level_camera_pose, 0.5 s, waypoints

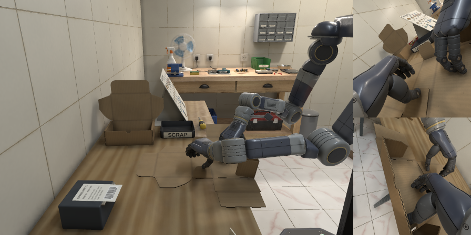R 221 472 895, -1 100 0, -72 -1 -70, 77, tips 14 1 124, 20 91 125, 4 96 125, -12 92 122, -27 93 108. L 85 451 830, -21 88 42, 40 47 -79, 39, tips 15 -21 124, 21 -75 125, 4 -75 125, -12 -76 122, -28 -77 110. Base. Camera 1289, 0 32 95, 100 1 0
R555618474499600500428499430077t500500500i500500500m500500500r500500500l500500500 L521613458479588542540547421039t500500500i500500500m500500500r500500500l500500500 B500500500

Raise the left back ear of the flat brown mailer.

R556622474502600502429503430051t501509501i501496500m500493501r500499500 L521607452479588542540547421042t500503501m500501500l500501500
